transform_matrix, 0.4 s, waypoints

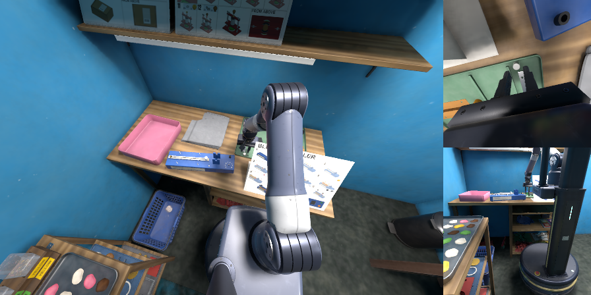R 524 151 843, 0 0 -100, -4 100 0, 28. Base. Head 14 56. Camera 11 171 1603, 54 14 -83, 24 -97 0
matrix: -0.999 -0.035 0.002 0.524 -0.035 0.999 0.004 0.151 -0.003 0.004 -1.000 0.843; gripper: 0.028
base: 0.000 0.000 0.000
head: 0.245 0.977

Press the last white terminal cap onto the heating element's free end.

matrix: -0.999 -0.035 0.002 0.524 -0.035 0.999 0.004 0.148 -0.002 0.004 -1.000 0.804
